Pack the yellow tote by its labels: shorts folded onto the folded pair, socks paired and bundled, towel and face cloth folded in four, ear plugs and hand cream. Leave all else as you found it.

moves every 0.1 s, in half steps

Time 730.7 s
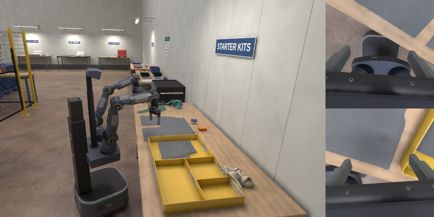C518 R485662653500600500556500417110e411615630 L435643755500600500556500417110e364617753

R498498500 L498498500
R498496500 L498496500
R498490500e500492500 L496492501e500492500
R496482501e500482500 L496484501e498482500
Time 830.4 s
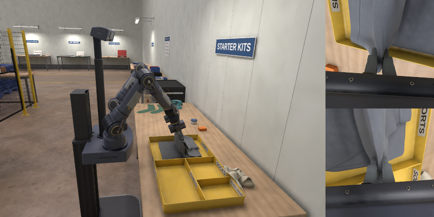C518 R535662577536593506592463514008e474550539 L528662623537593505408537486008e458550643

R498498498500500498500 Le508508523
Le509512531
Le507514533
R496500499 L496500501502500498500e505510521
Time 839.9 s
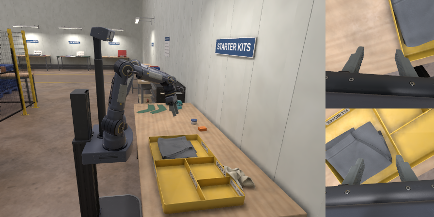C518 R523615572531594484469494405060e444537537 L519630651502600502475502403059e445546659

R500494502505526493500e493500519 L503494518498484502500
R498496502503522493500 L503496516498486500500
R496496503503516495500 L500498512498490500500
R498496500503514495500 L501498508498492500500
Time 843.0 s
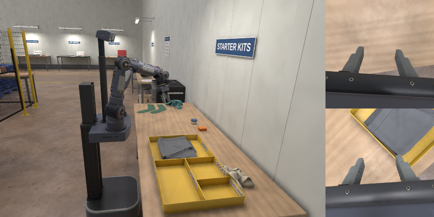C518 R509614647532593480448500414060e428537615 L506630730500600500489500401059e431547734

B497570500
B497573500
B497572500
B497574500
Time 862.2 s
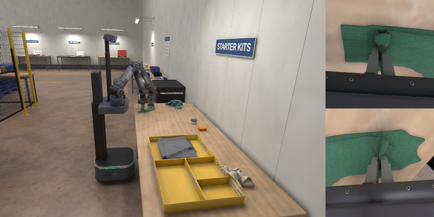C518 R444692831500600500425500433005e421561811 L465692885500600500514500401005e426565888

R499502494500500500513 L502500502500500500513
R499502494 L501502504
R497500492500500500519 L499502506500500500513
R496500490 L499498508
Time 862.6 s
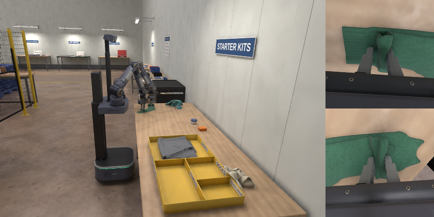C518 R444693830500600500425500433020e421561811 L465693886500600500514500401025e427566889

R492498487502500500519 L498496511500500498515
R485498484 L494498515
R481498483500500500515 L493498519500500500515
R481498485 L495496521
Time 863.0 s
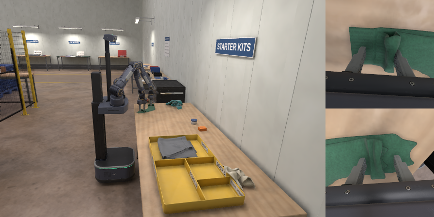C518 R441693827500600500426500433059e421560810 L465693890500600499514499401059e425566891

R484496486500500500515 L497496519502502500516
R486496488 L496496515
R491492493500498500504 L495492507500500500504
R497488496500494500500 L496486501
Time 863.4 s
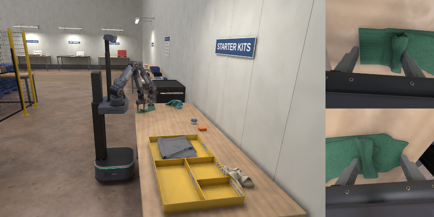C518 R438692825500600500426500433078e420559809 L464692893500600500513500401077e424566893

R504480501500492500500 L493476497
R507468503500492500500 L493466495
R511456506500492500504 L491454495500500500504
R516450510500492500500 L487442494
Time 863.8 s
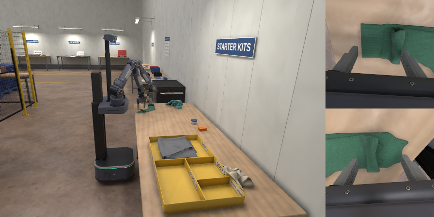C518 R440685826500600500430500428082e417555805 L463685893500600500513500401081e419561893

R518442513500492500500 L486436490
R523434515500492500500e486474464 L486430488
R525434516500492500503e490476465 L486428488500500500503
R523444515500494500500 L488436486
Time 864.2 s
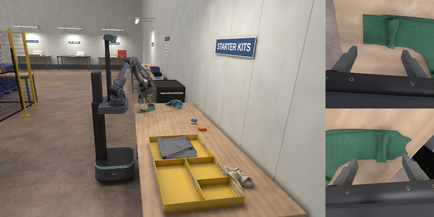C518 R445672830500600500435500424085e414549797 L460670891500600500513500401084e409552891

R518456511500494500500 L490450489
R511470508 L492466491
R505482505 L495482495
hold
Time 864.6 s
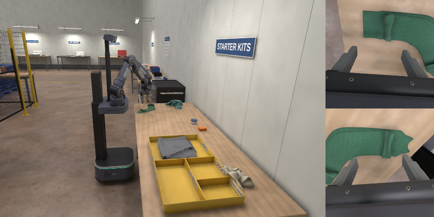C518 R448665832500600500437500423085e412547795 L459663889500600500513500401084e403548891

R500498498
hold
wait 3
L499498496
hold
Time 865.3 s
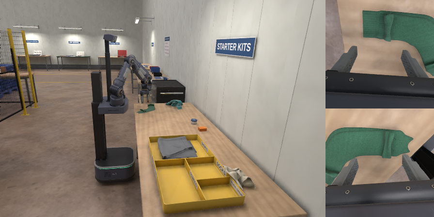C518 R449665832500600500437500423085e412547795 L459662889500600499513499401084e403548890

hold
hold
R505502505500496500500 L503488504502500498500
R512506514500494500500 L508476511501500496500
R521512527500490500500 L516460522503498491500
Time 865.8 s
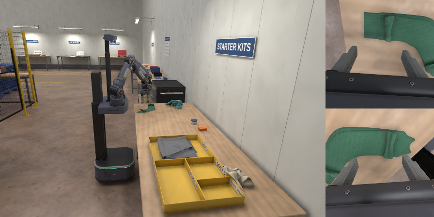C518 R450665834500600500439500421085e414548796 L460660890502600500513500401084e401548891

R528516538500486500497 L523446529502498488500
R533522539500482500500 L525436532502500486500
R530526538502482498500 L524436533502500486500
R528530534502484498500 L523434531502498486500
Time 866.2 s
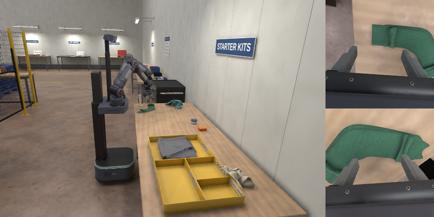C518 R457670842500600499449499414082e420555802 L465647897512599501514500401084e394545892

R525532532502484500500 L523432531504498485500
R523534529502484500500 L521434529504500485500
R520536525500486500500 L521432527502500486500
R516540522500488500500 L521432527502504486500
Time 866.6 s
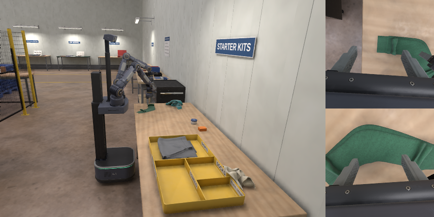C518 R462677848500600500458500409082e426563808 L470635904521598503515500401084e386543893

R513544520502490500500 L518432525501510484500
R513548518502492498500 L518432523501514484500
R510546515500492498500 L516436522502516486500
R506536509500494500500 L511448516502512489500
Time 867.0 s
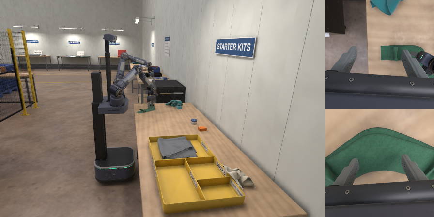C518 R465689854500600499466499406082e431572814 L475618910534594501505499400084e381542894

R505524503 L506466509503508491500
R502512500502498500500 L502482502
hold
hold
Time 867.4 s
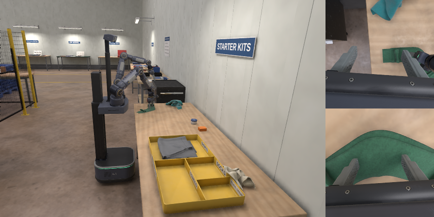C518 R466692854500600500467500405082e432575815 L476614912538593501501500400084e379542894

R498498498
hold
R498502498
R498508498
R500512498
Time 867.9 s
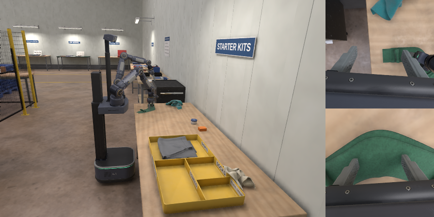C518 R466694854500600500467500405082e432575815 L476614912538593501502500400084e379542894

R500514498
R498512498
R498510498
R500504498500500500497
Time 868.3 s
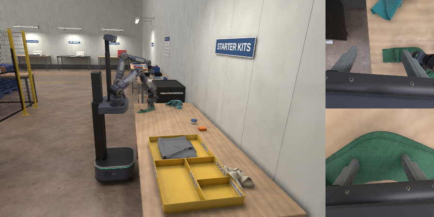C518 R466696854500600500467500405082e433577816 L476614912538593501502500400084e379542894

hold
hold
R498502498500500500496
hold
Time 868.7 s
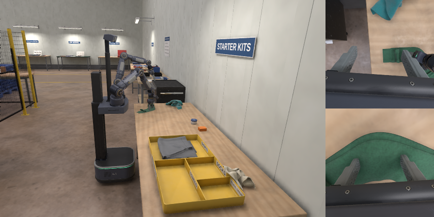C518 R466696854500600500467500405078e433578816 L476614912538593501502500400084e379542894

hold
R497500496
hold
hold
R498500498500500500495
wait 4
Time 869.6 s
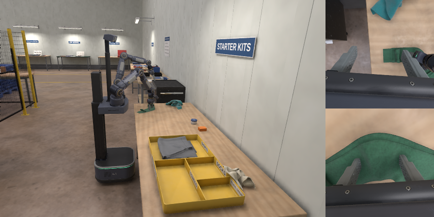C518 R466696855500600500467500405073e433577816 L476614912538593501502500400084e379542894

hold
R497500496500500500493
hold
R500500498
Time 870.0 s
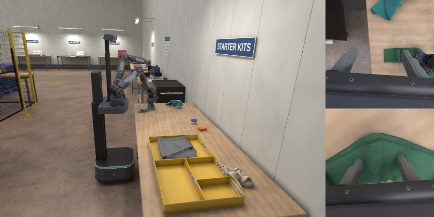C518 R466696854500600500467500405066e433577816 L476614912538593501502500400084e379542894

hold
hold
R498500498500500500494
hold
hold
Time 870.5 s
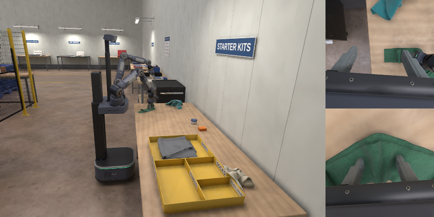C518 R466696854500600500467500405060e433577816 L476614912538593501502500400084e379542894

hold
R500500498500500500494
hold
hold
